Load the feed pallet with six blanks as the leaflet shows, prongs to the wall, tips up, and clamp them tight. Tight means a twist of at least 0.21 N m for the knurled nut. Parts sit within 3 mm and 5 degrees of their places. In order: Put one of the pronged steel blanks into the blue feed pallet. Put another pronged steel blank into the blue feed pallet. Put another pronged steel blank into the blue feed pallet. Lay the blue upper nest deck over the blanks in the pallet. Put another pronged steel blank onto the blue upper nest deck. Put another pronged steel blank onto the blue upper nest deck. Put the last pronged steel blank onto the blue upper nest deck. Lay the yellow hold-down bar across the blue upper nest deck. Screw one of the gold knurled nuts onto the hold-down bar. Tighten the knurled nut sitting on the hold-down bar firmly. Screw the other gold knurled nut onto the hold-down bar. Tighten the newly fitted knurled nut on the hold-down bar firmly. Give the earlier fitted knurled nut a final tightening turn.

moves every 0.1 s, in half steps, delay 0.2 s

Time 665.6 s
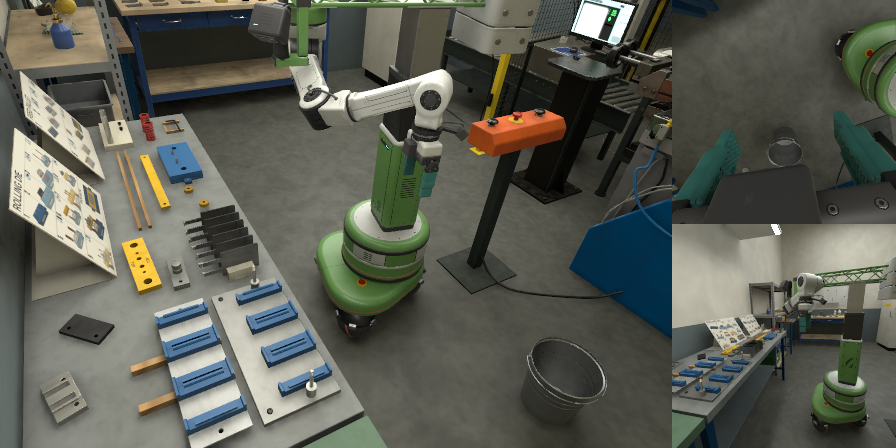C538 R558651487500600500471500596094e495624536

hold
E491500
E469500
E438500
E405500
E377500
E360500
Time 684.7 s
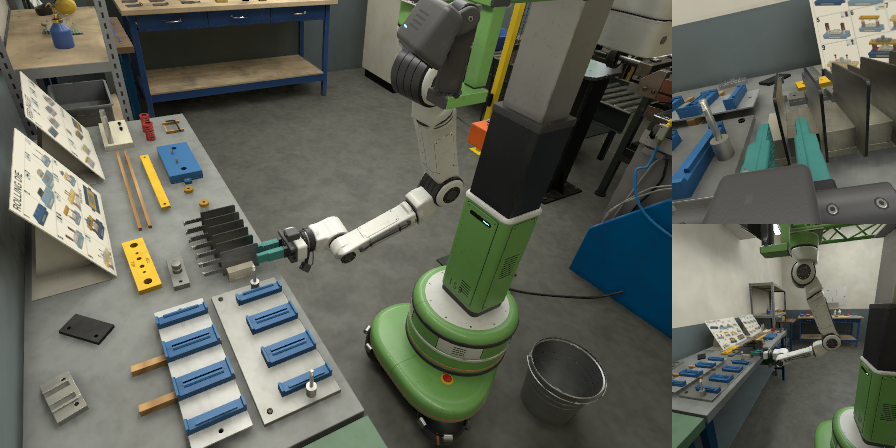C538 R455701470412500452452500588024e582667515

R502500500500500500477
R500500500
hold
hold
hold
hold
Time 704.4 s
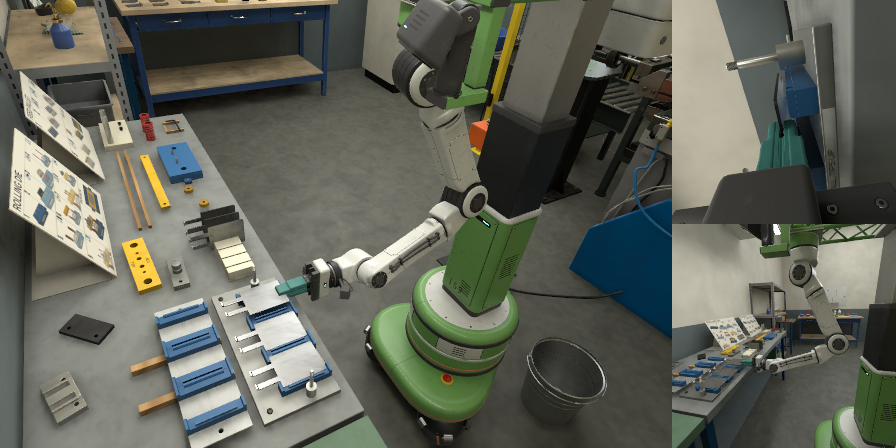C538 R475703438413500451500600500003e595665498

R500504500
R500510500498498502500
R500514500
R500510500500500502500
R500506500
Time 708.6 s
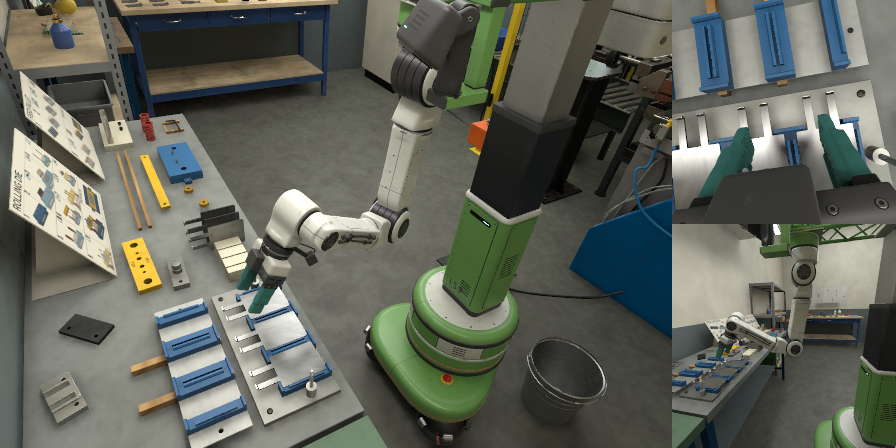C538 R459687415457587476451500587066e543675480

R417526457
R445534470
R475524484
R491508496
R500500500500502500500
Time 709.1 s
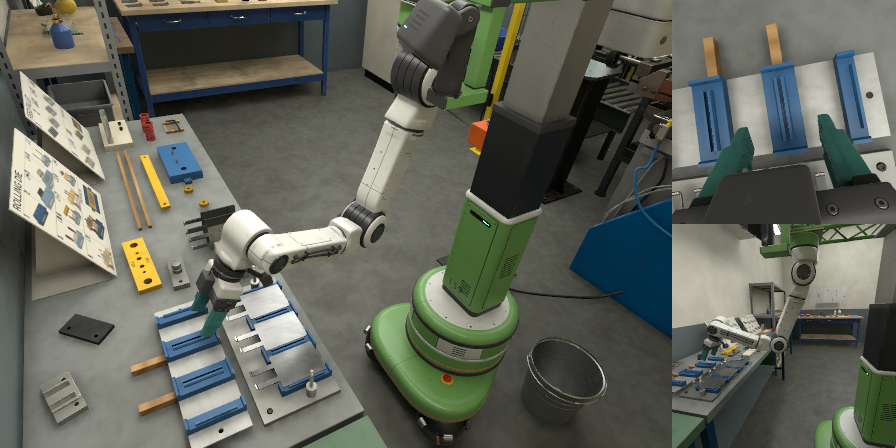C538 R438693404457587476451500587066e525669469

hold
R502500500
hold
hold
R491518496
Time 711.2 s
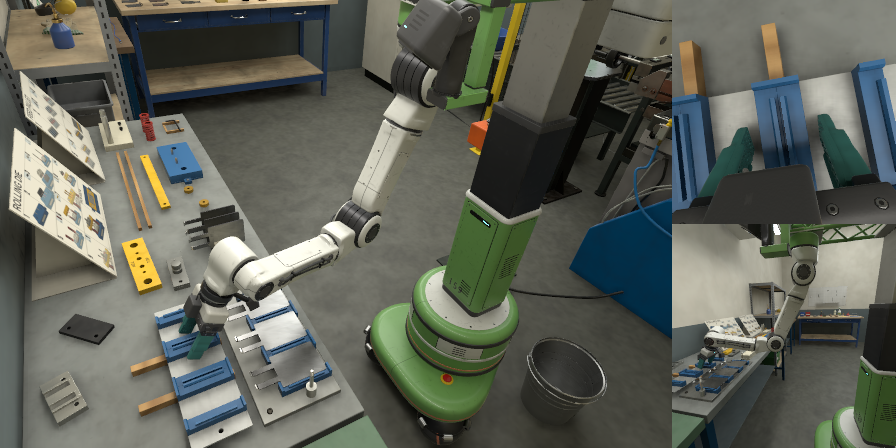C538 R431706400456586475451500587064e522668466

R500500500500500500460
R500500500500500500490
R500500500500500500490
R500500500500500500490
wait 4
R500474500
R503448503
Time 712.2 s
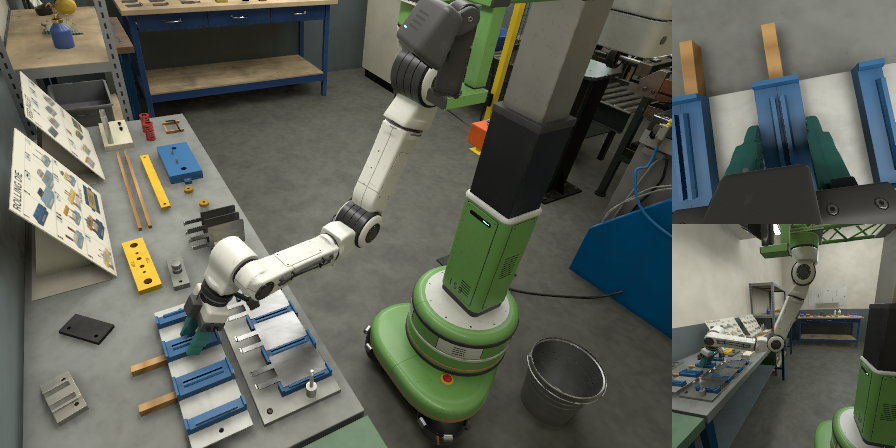C538 R431706400456586475451500587044e522668467

R515424507
R533418517
R551430528
R564444535
R573458539
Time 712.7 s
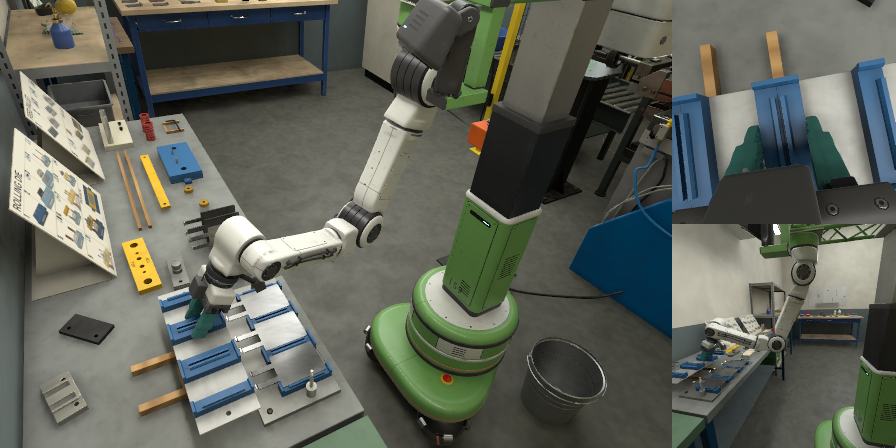C538 R436693403456587476451499587044e523668467

R575462539496502499500
R575470539
R575478539
R575490539498500500500
R571496538
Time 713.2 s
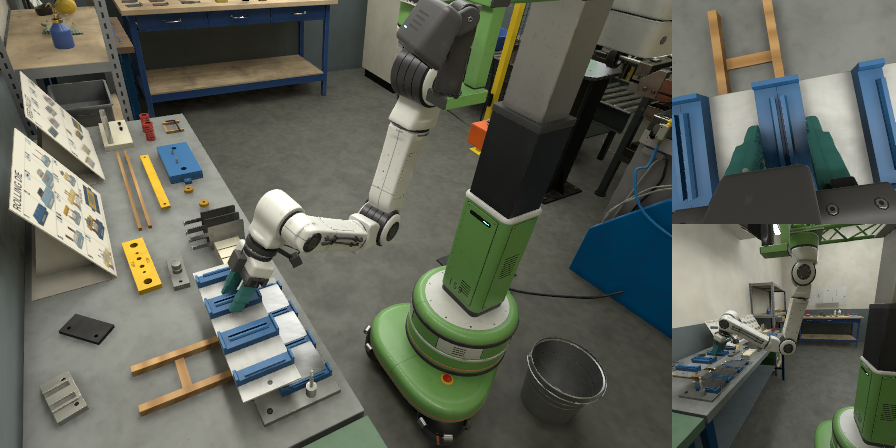C538 R455684414457587476452500587044e535673475

R564500535
R553498528
R531496515
hold
hold
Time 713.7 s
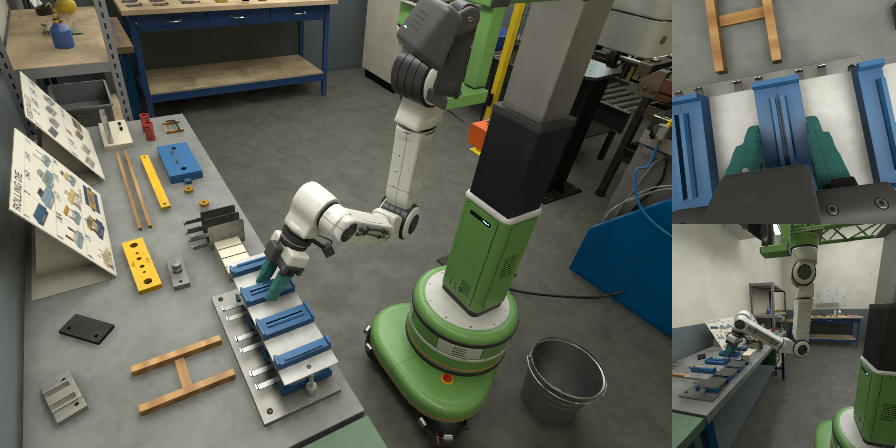C538 R472685423456587476451499587044e550676486

hold
R502494500496500499500
hold
R502496500496500499500
R502500500494500499500
R504504501
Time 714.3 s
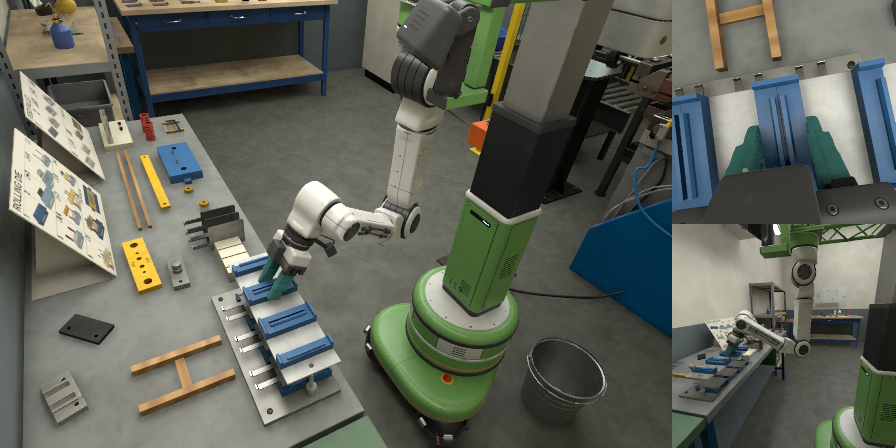C538 R472685423456587476452500588044e551676487

R504506501
R502506498
R502506498496500499500
R502506500
R502506502
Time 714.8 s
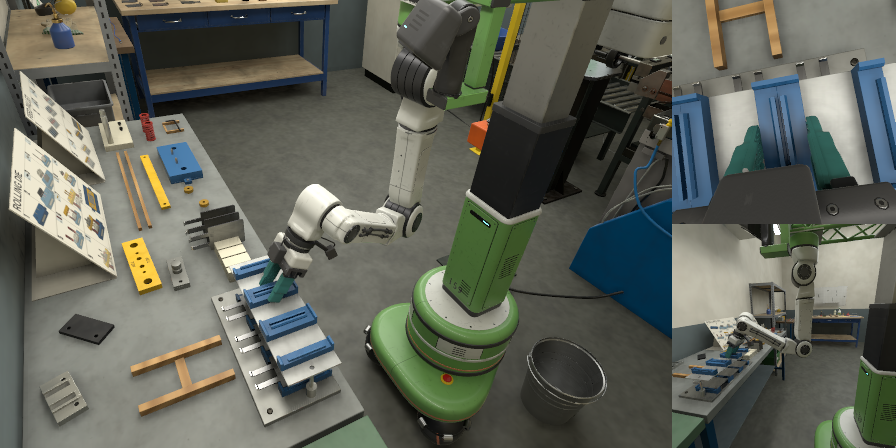C538 R472687423457587475452501588044e552676488

R502506500
R502504500
R502504500
R502504500
R500502500
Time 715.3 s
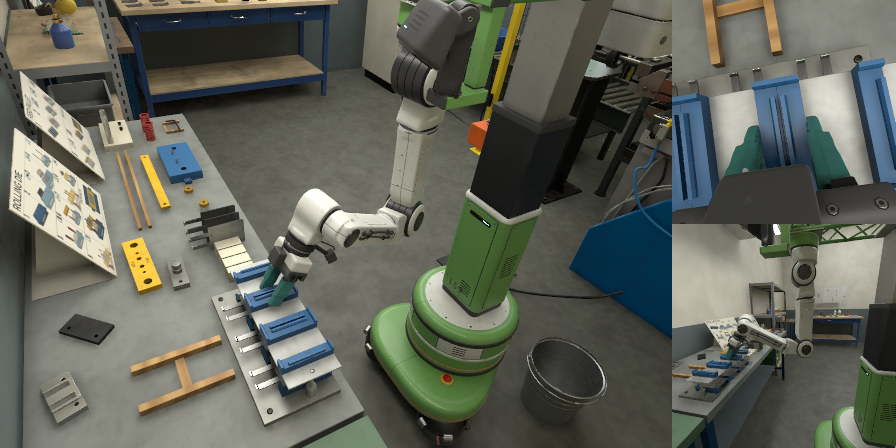C538 R472690423457586474451502587044e554676489

R502500500
hold
hold
R502514500
R502532500
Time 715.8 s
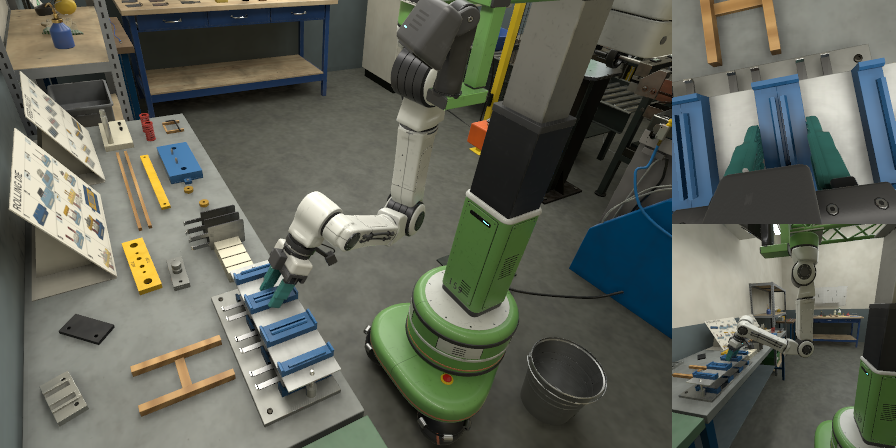C538 R472691423456586475451500587044e554676489

R502544500
R502536500
R502524500
R502512500
R502504502
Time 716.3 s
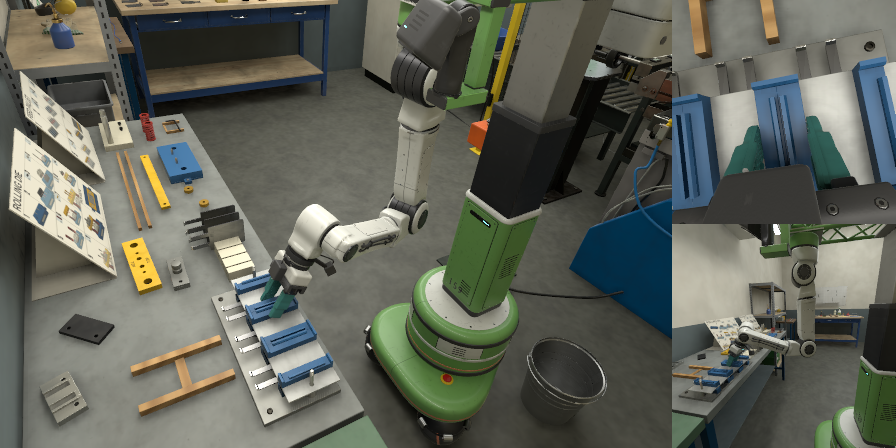C538 R472701423457586474451502587044e557676491

hold
hold
R502496500498500500500
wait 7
R500500500500500500516
hold
hold
hold
hold
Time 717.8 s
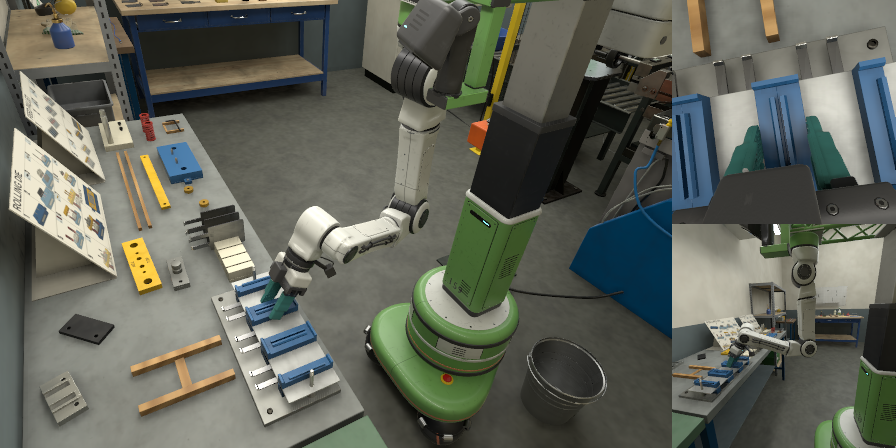C538 R472701423457586474451502587044e557676492

hold
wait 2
R512478509502500500500
R524456522502502502464
R522448548497506512500
R512454576491508521500
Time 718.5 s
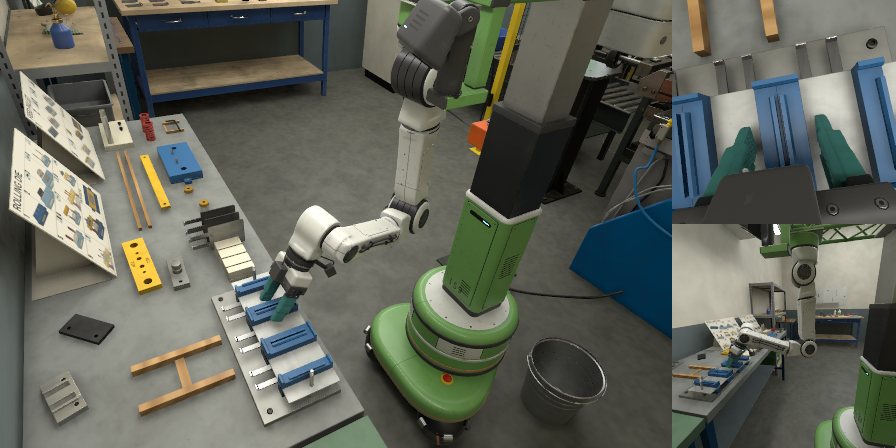C538 R473700423457586474451502587060e558676492

R496472603489512532500
R484486621485518542500
R478494630483520548500
R475494632483518550500
R474498629483514548500
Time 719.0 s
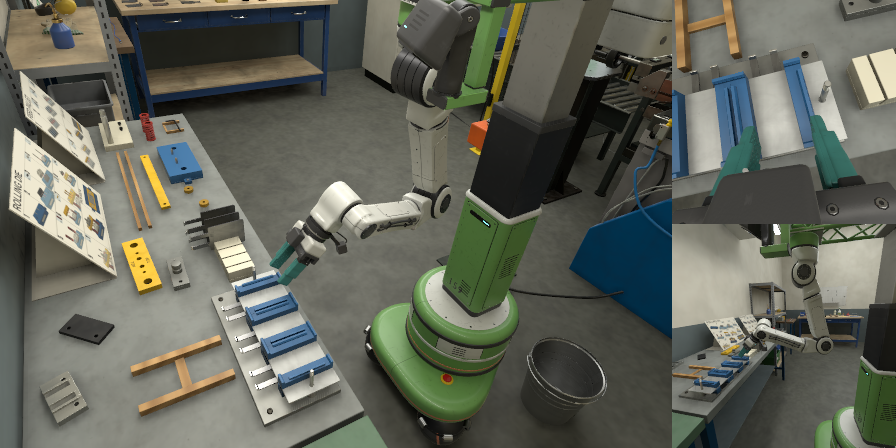C538 R474690445437572473460499592047e577670508

R471504625483510548500
R460518616484500546500
R450534606482488543500
R440544597483480541500
R437546591484478537500
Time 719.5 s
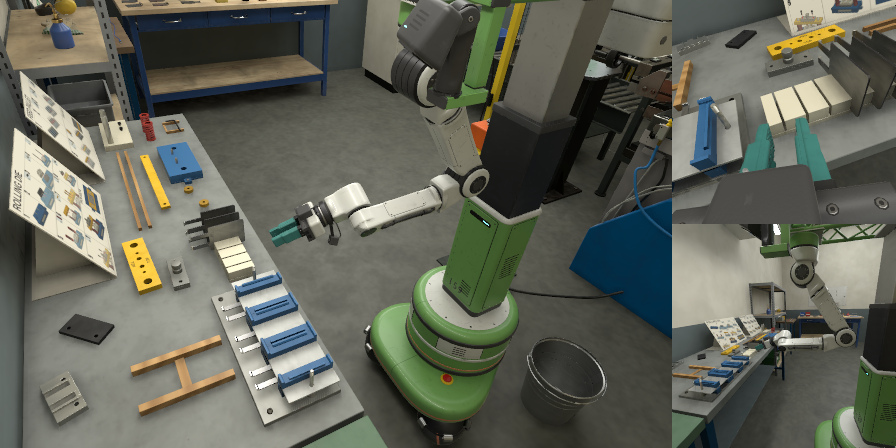C538 R466691477411536471469499595024e598659516

R445538574487480532500
R459528556491486525500
R479514530495492515500e458514503
hold
hold
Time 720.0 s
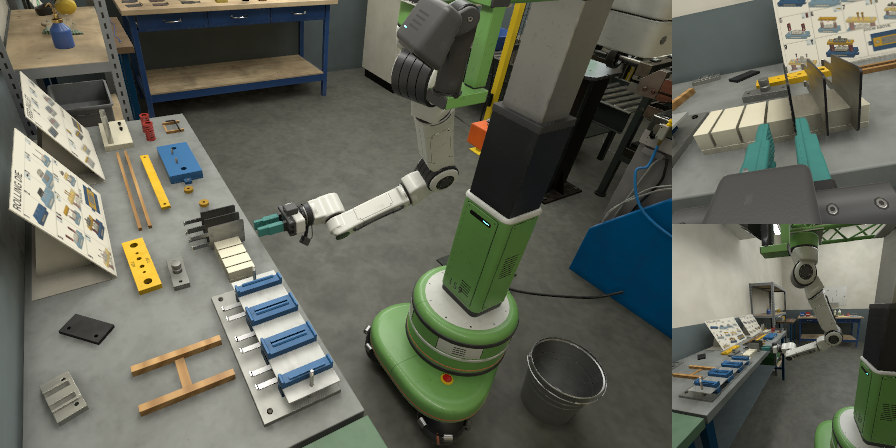C538 R452702498412503453453500588024e579663528

R500500500
R497500497
R478498487
R460498477
R451496473498500498500
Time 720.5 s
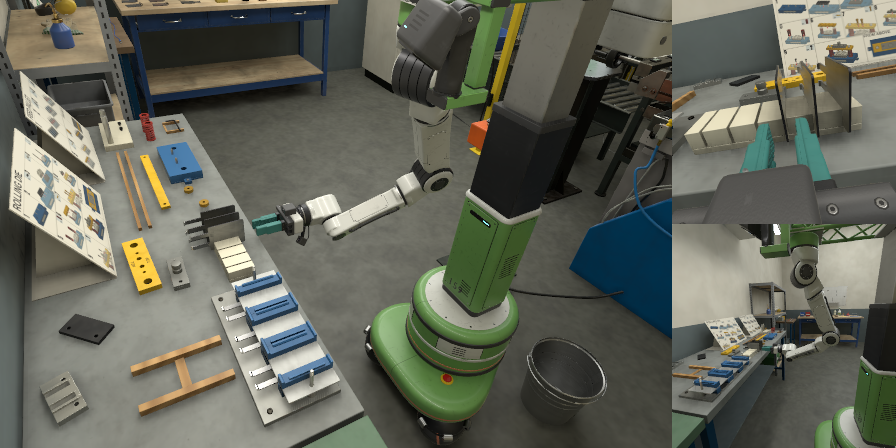C538 R451702500412500452452499588024e577664527

R454494476
R473496484
hold
R500500502
R500500500500500500476
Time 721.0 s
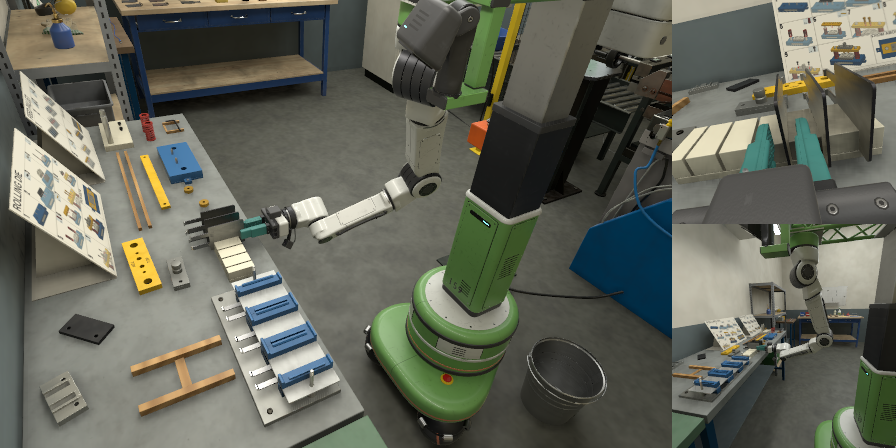C538 R441701494412501452452500588024e569667525

R500500500
hold
hold
hold
hold
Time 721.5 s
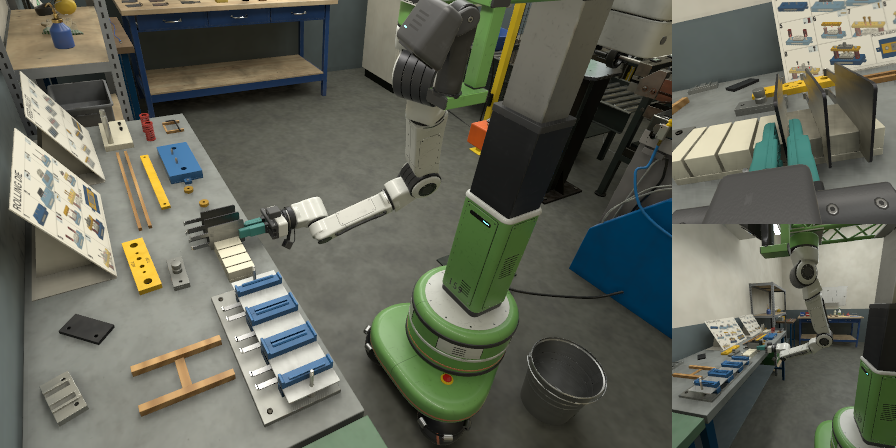C538 R440701494412501452452500588007e569667525

hold
hold
R500470500
R500440500
R502414498502500502500
R506408491505500505500
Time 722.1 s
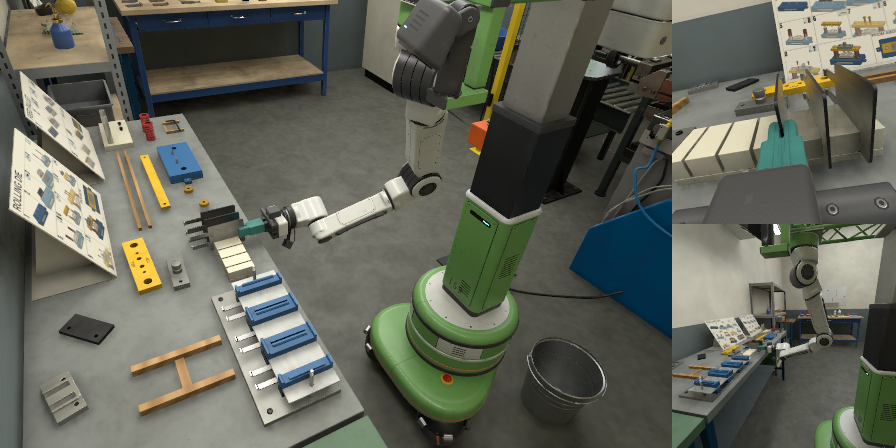C538 R440700494412501452452500588003e570667526

R521420462523500515500
R540442431541498525500
R553470407558498535500
R560490396565498539500
R561500391567498539500
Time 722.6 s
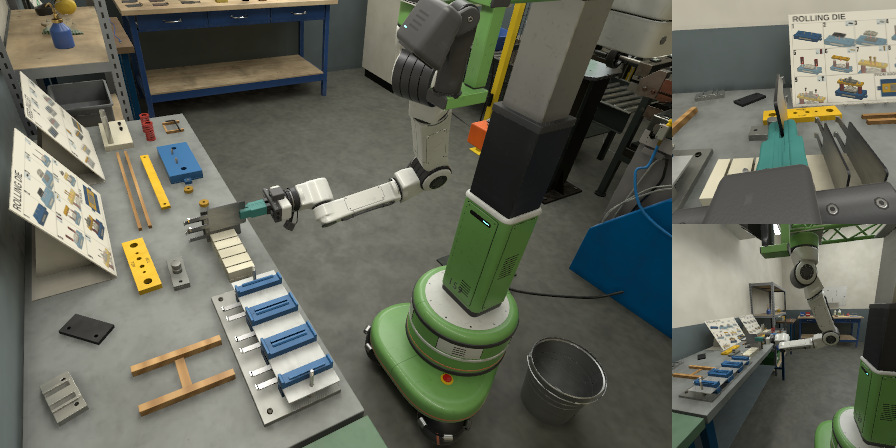C538 R445680486412502452453481586003e578664528

R563500391567498539500
R563500391569498540500
R563502391567498539500
R561502391556498533500
R563502391545498526500
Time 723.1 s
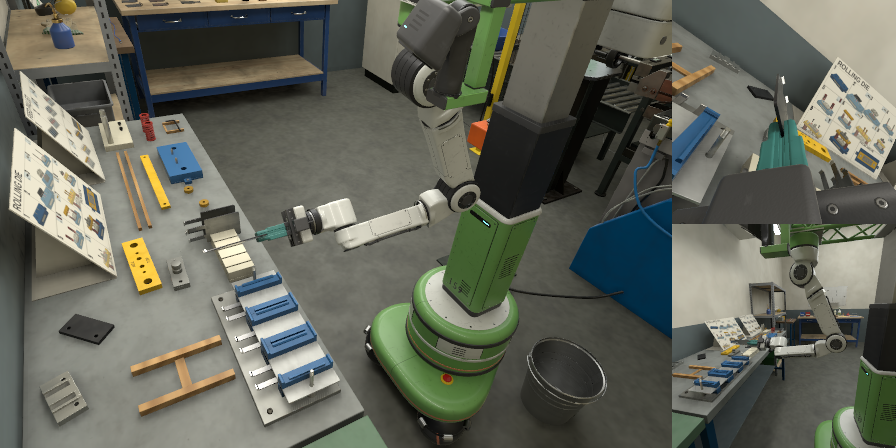C538 R461679459412501452470421554003e593665503

R563502391533500519500
R563500391523500515500
R562500393518500512500
R562502393516498510500
R562502393516498510500e527428395
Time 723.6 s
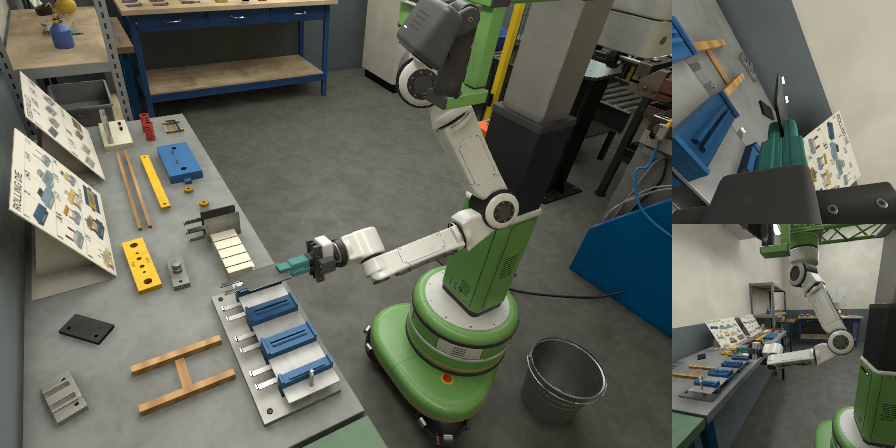C538 R478680430412501452489402519003e607655474

R562508395516500510500e516426397
R556532404514500509500e499442410
R547556418512500509500e480468432
R529570451e470498461
R513566478503500503500
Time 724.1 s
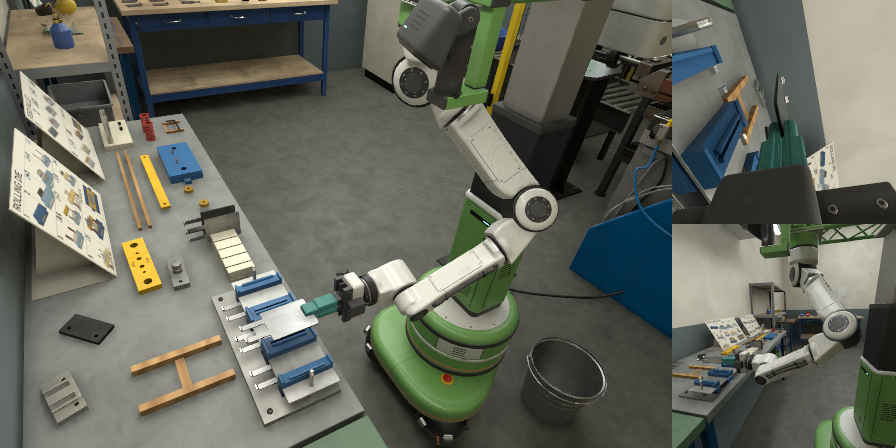C538 R494683402412500452498400504003e613637447

R502542498
hold
R502500502
hold
R500500500
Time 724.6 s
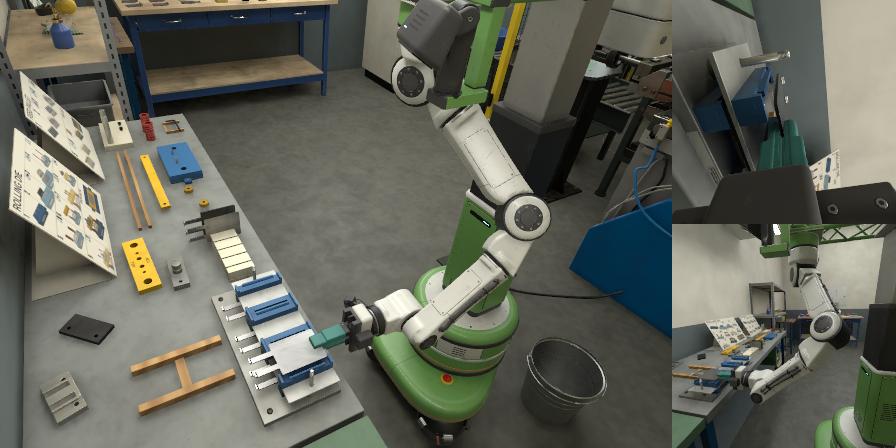C538 R498696395412500452500400500003e607639441

R500506500
R502512500
R502514502
R500510500
R500506500
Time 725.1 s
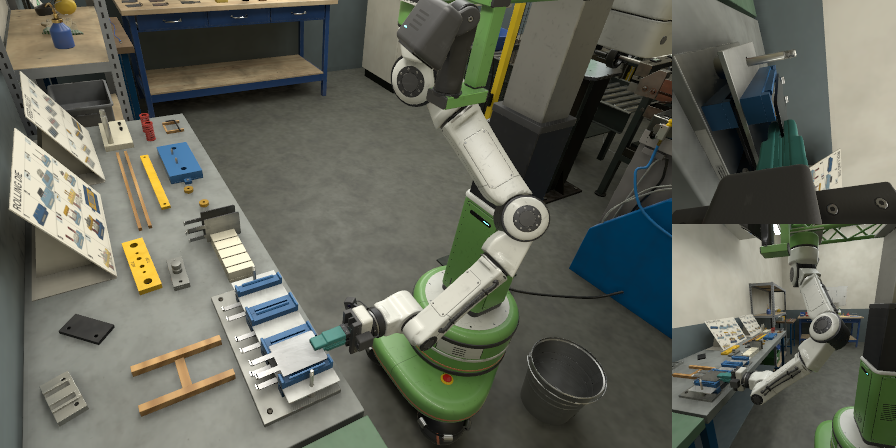C538 R498698395412500452500400500003e607639441

hold
hold
hold
R500500502500500500510
R500500502500500500507
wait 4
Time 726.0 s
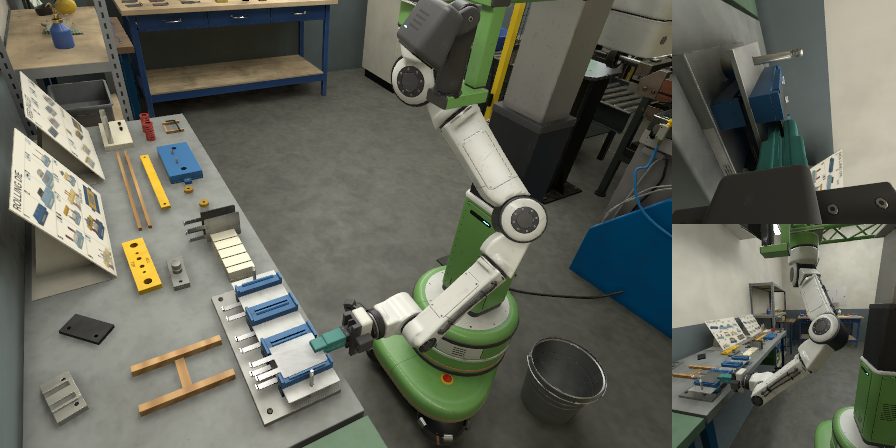C538 R498699395412500452500400500003e606640441

hold
hold
R528498512
R549496529497500497514
R539494558480500489500
R508492584460500479500
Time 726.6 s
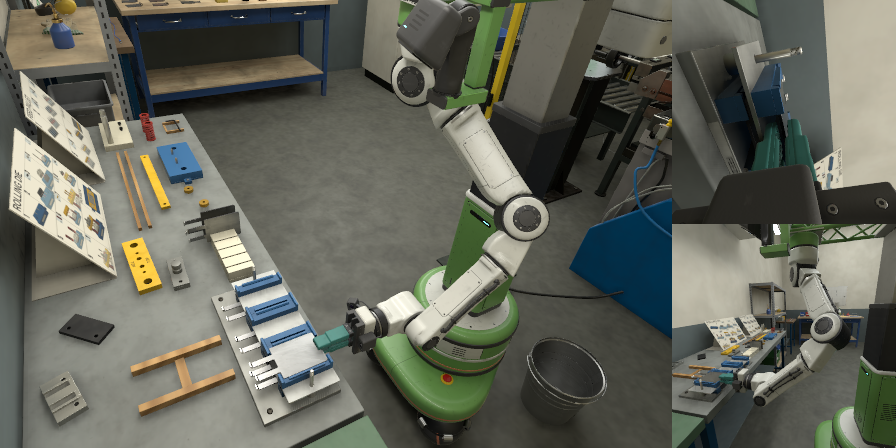C538 R502699397412500452500400500009e607640442

R474490601443500469500
R448490607432500463500
R435490609427500461500e492556603
R435490609427500461500
R437490609427502459500
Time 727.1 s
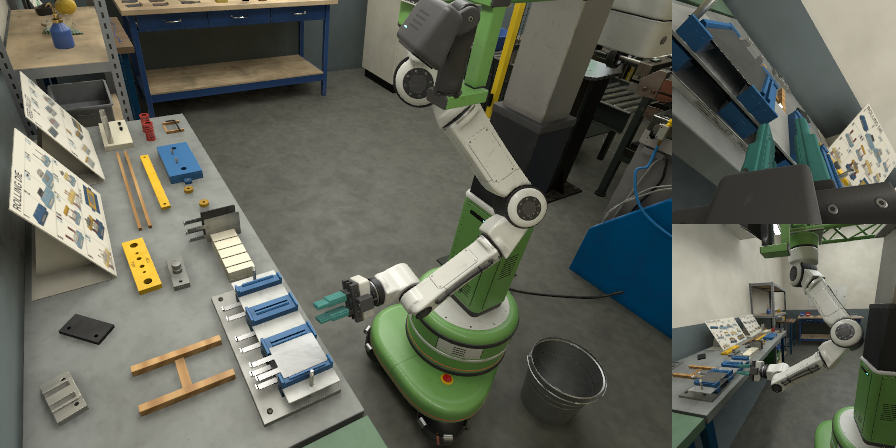C538 R498697421413500451476413543023e614645462

R437488609429502460500
R435492609434500465500
R435496609443500469500
R435502609458500476500
R437506609471502483500
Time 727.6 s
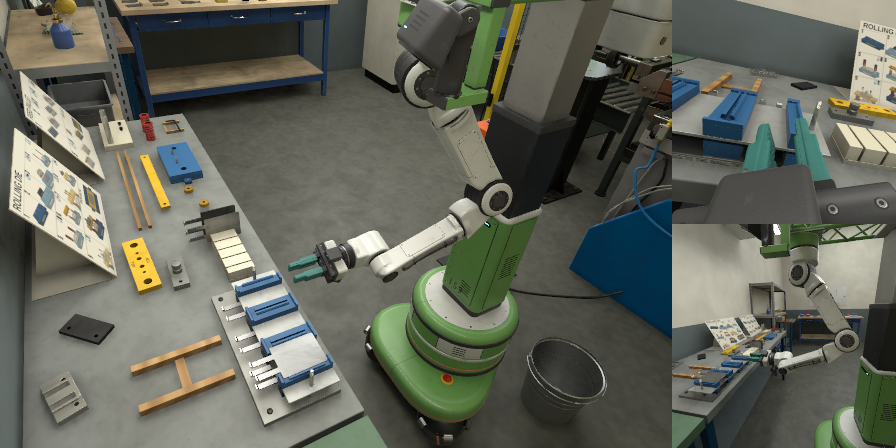C538 R481695450413500451454468583023e607657492

R437512611482502490500
R437514611489500494500
R437514609491500494500
R437514609493502496500
R437516609493502496500
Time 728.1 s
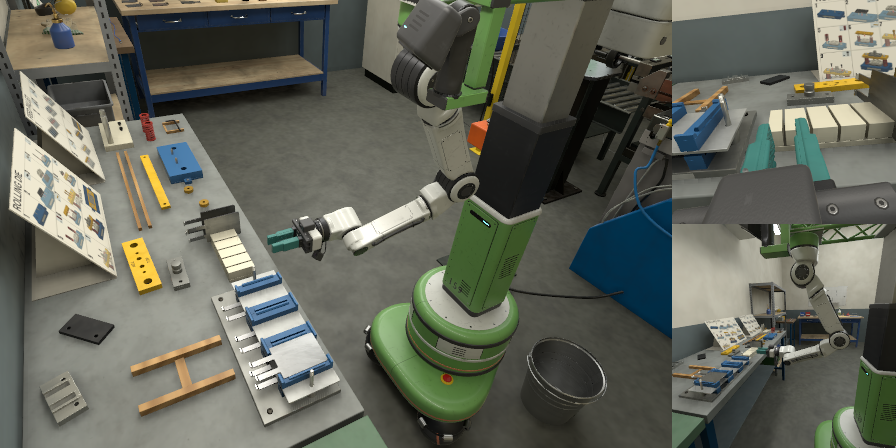C538 R464697479413500451451492587023e593663515

R438514605493502496500e437504545
R448512589493500496500e443502537
R462510570
R479504538498502498500
R493500513
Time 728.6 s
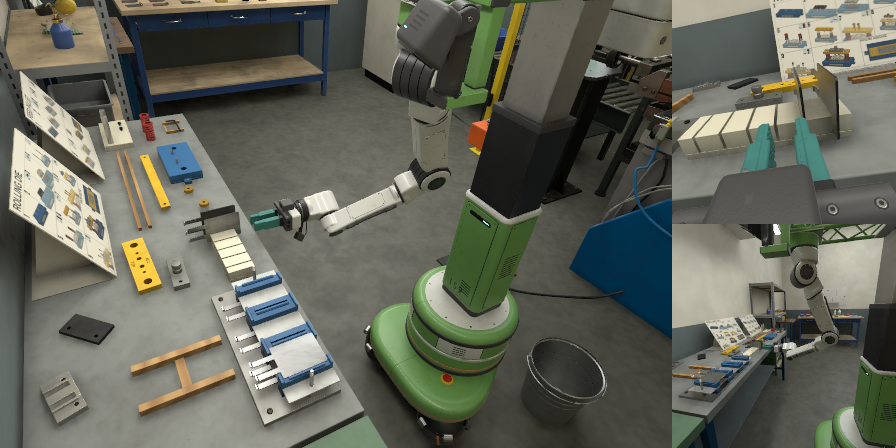C538 R448701505413499451451499587023e576664529

hold
hold
R480500487
R458500476
R449500472
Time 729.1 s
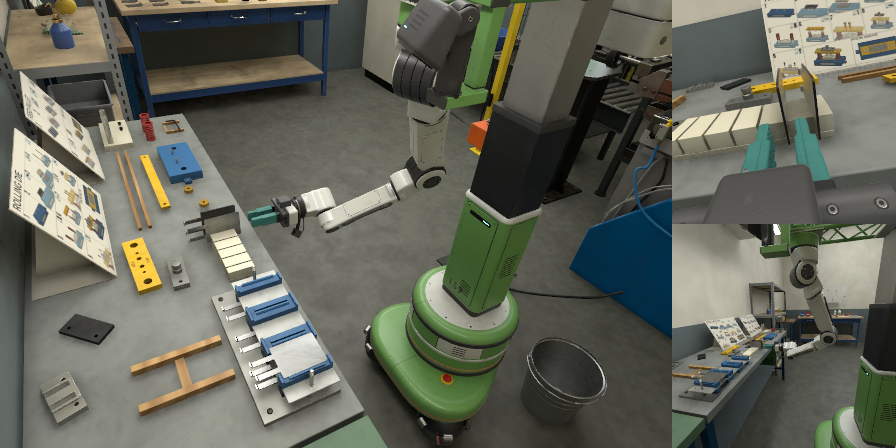C538 R446701508412500452452500588023e573664530

R454502476
R472500486
hold
hold
R500500500500498500477
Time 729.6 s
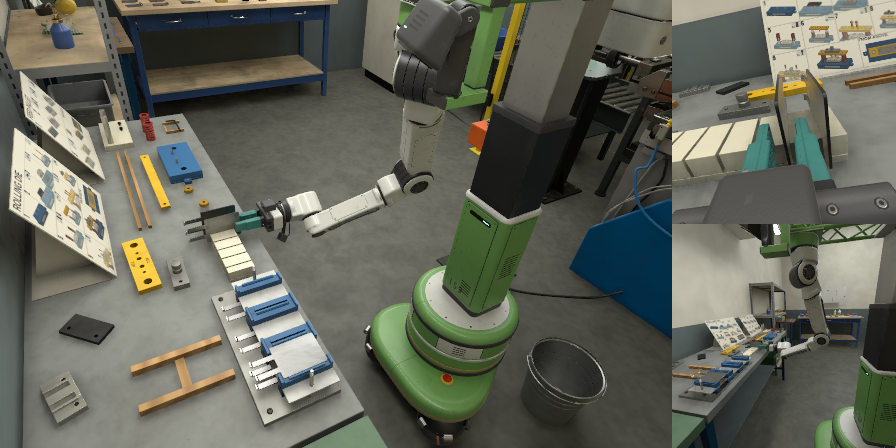C538 R436701502412500452452500588023e564667528

hold
hold
hold
hold
hold
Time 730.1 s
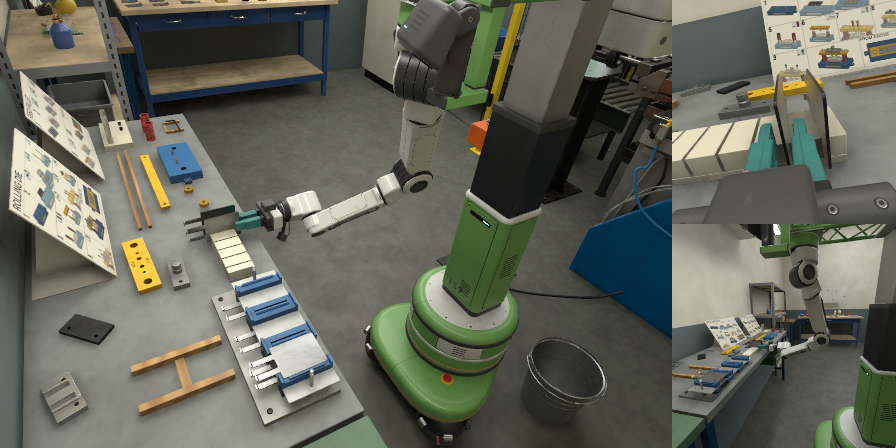C538 R436701502413500451451500587015e564667528

hold
hold
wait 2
R500470500
R500440500
R502414498498500500500
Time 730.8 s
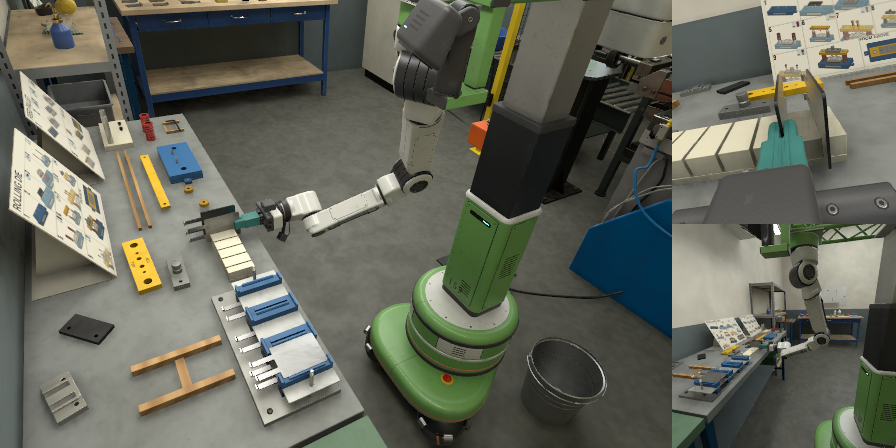C538 R436701502413500451451500587003e564667528

R506406489493500496500
R523420460472500488500
R540444431450500477500
R552472411434500467500
R558490402427500461500
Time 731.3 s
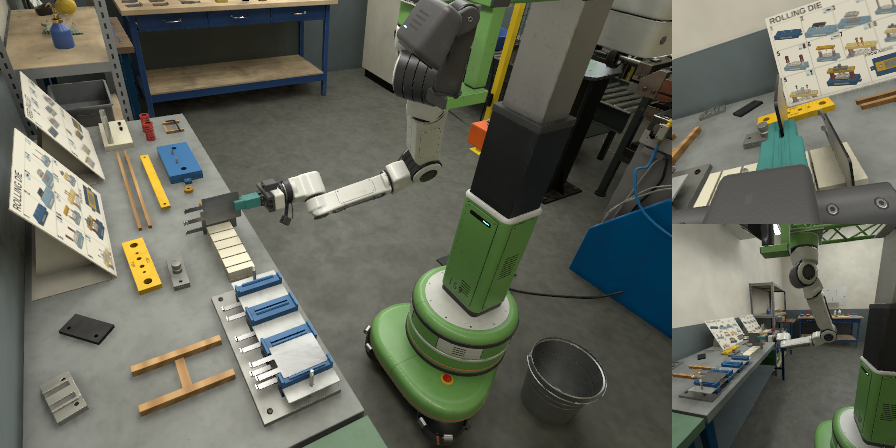C538 R439681497413501452452516586003e570662536

R559500398425500461500
R559502398425500461500
R560502396429500462500
R560502394434500465500
R562500393445500471500
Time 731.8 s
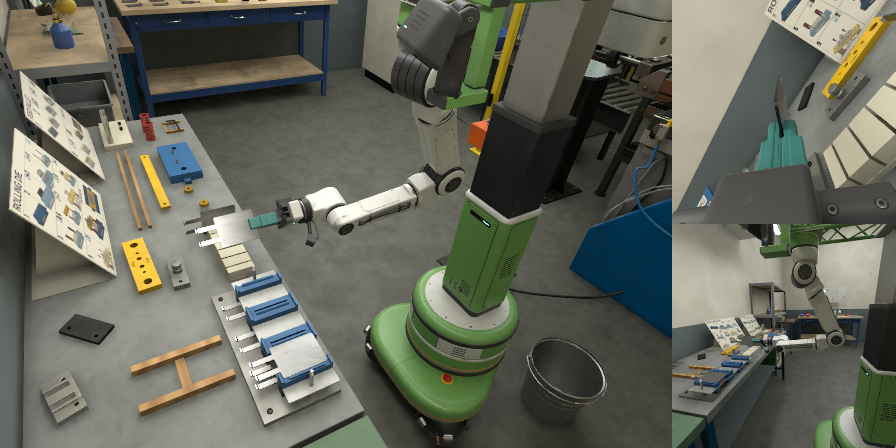C538 R455679471412501452471579554003e585663523

R563502391460498479500
R565502391470498485500
R565502391478498489500
R563502389479500491500
R563508391479500491500
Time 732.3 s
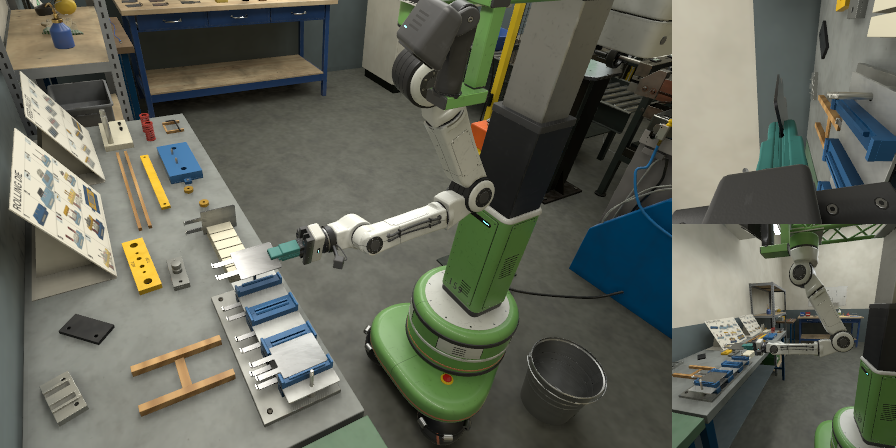C538 R471680443412501452492598517003e599662501

R558532402481498492500
R549558419485498493500
R532570450491498496500e488506479
R513564478e481514494
R503540495e485512505
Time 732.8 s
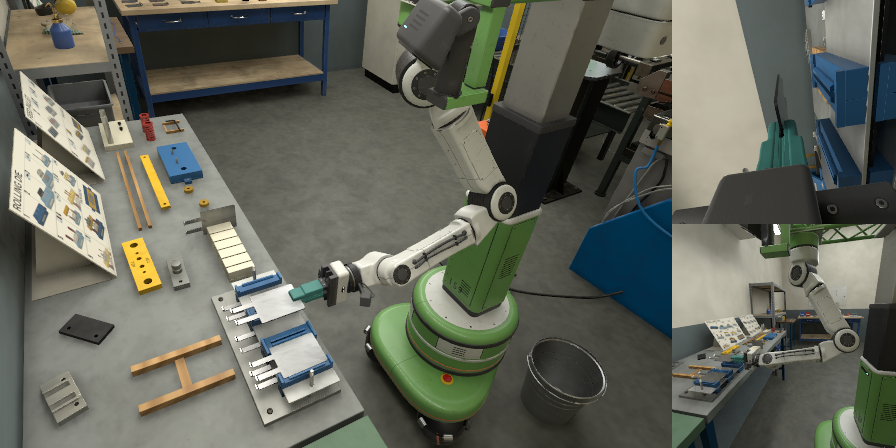C538 R486689418412500452500600501003e607657483

R500514500500500500500e493506505
hold
hold
R500504500498500502500
R500510500
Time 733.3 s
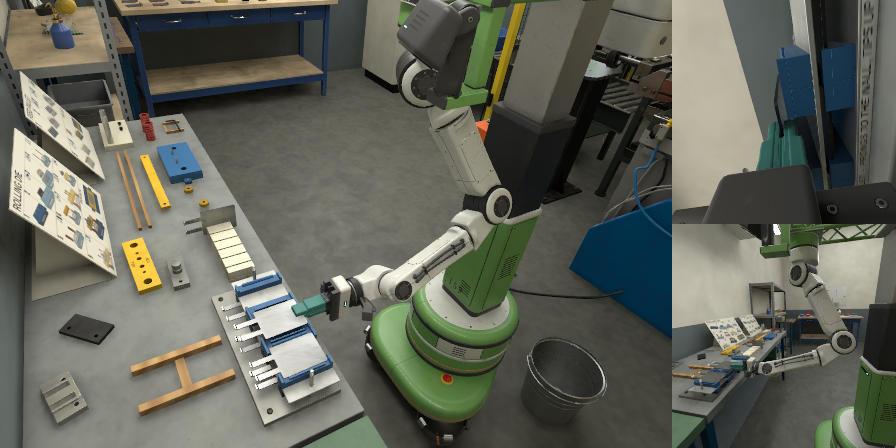C538 R487696416412501452500600501003e604659483

R500512500498498502500
R500510502
R500506502
hold
hold
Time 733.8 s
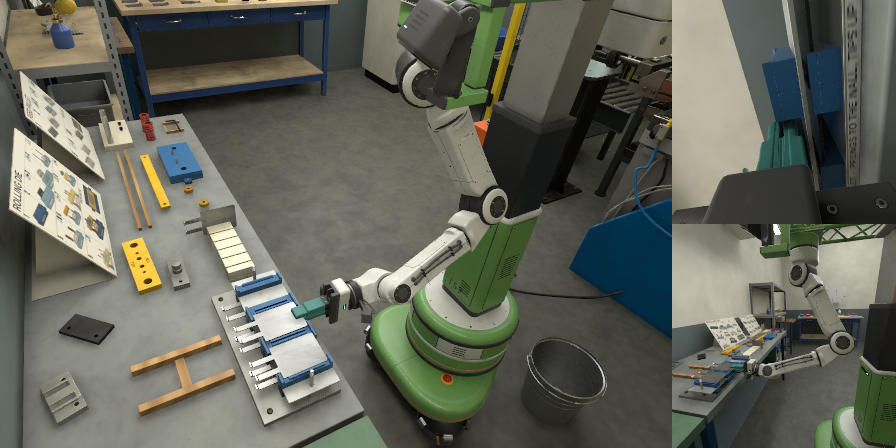C538 R487699417413499451500600499003e603660484

hold
R502500500500500500510
R502500500500500500507
hold
hold
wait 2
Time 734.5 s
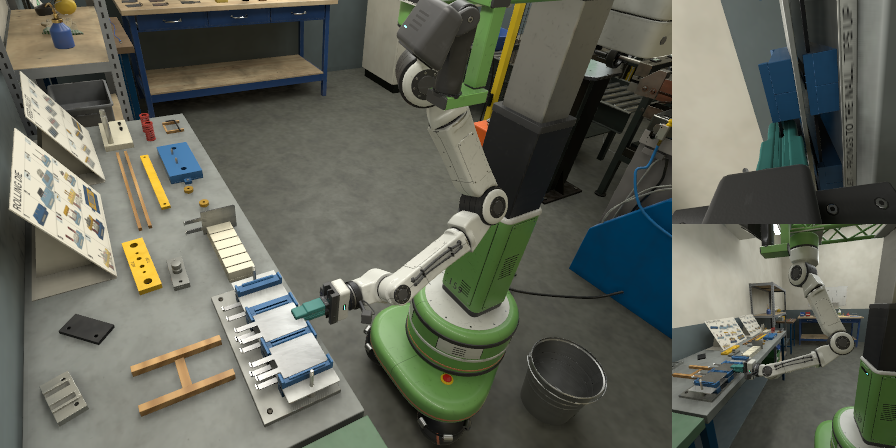C538 R487699417413500451500600500003e603660484

hold
hold
R526498514
R548496533502500500514
R535492563503500503500
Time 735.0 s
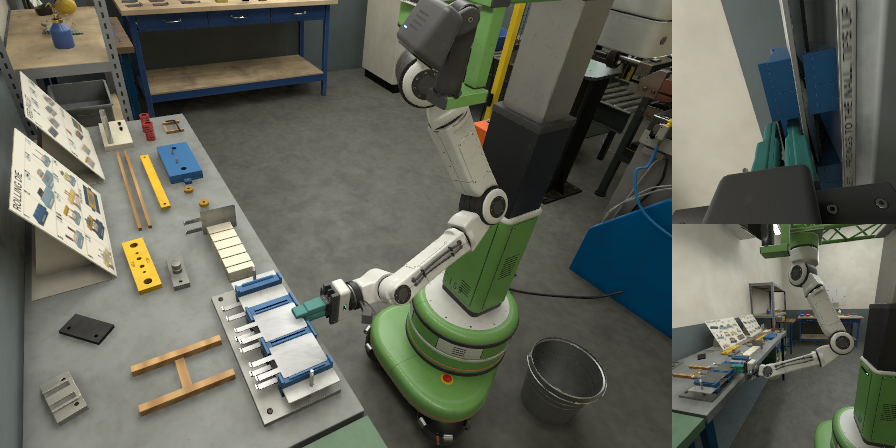C538 R487699417413500451500600499009e603660484

R501492586505502503500
R467490601507500506500
R448488607509500506500
R435486611509500506500
R435488611511502506500
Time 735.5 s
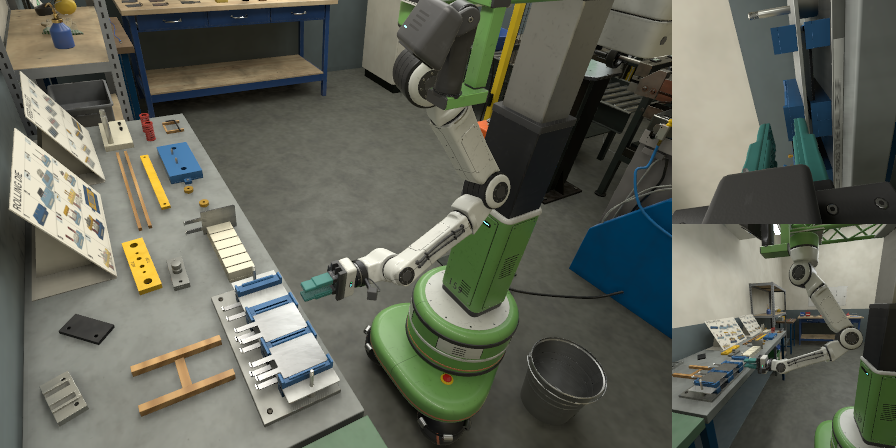C538 R489697437413500451497600504023e607657498

R435490611515502507500
R435492611520502511500
R433496610533500517500
R435504611547500527500e452508549
R437510609562502534500e451510534
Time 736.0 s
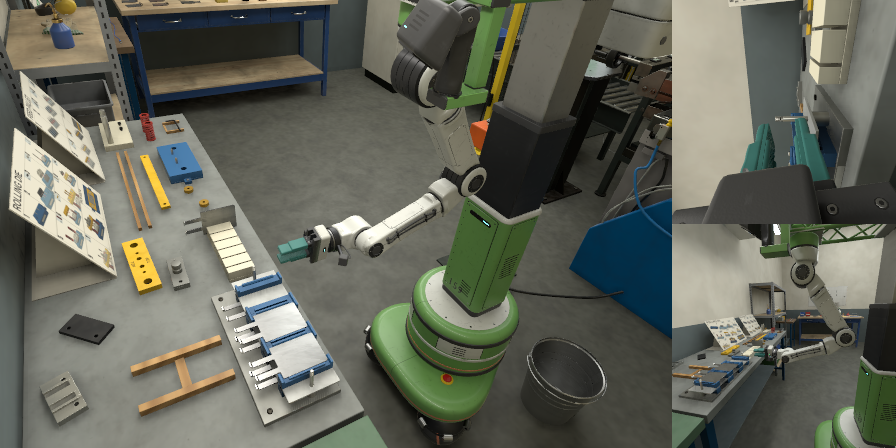C538 R471694466413500451489598519023e597659517

R438514605571502540500e451510528
R438514603577502541500e448512523
R441516602577502541500e445514517
R441516602577502541500e442516512
R444516598575500541500
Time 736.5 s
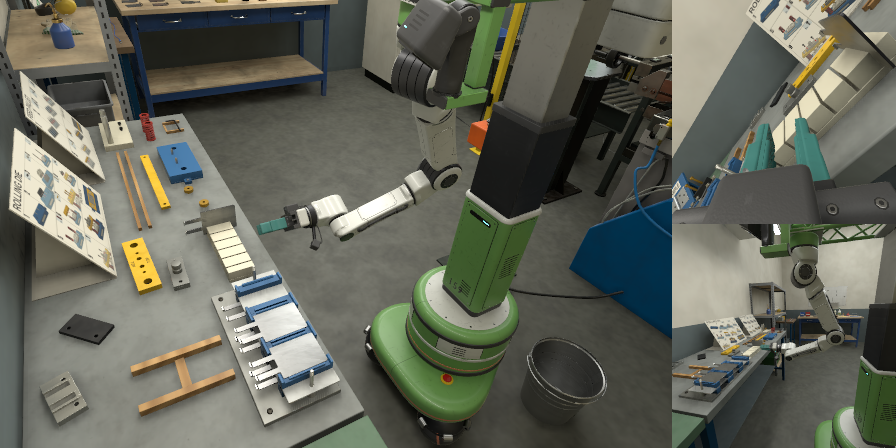C538 R454698495413500451461561570023e583662528

R451512583562500534500
R463510564547502527500
R480506535526502514500
R493502513509502504500
R500498502
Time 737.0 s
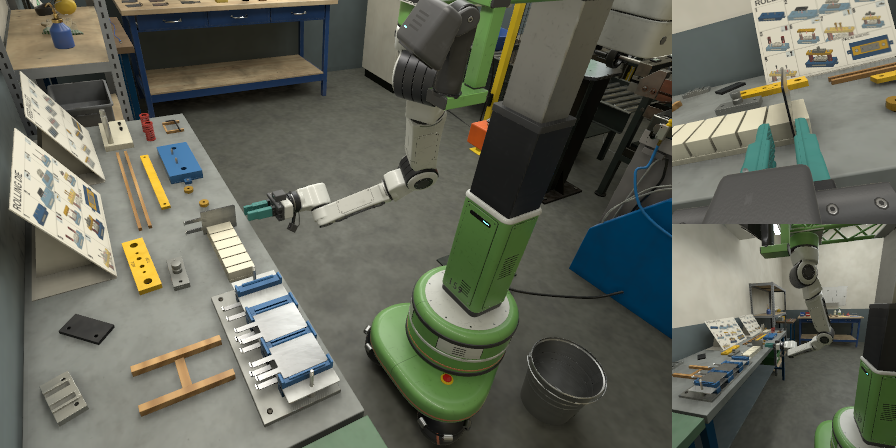C538 R442701516413500451451501587023e568665531

hold
R497500497
R480500489
R462500479498500500500
R453500471
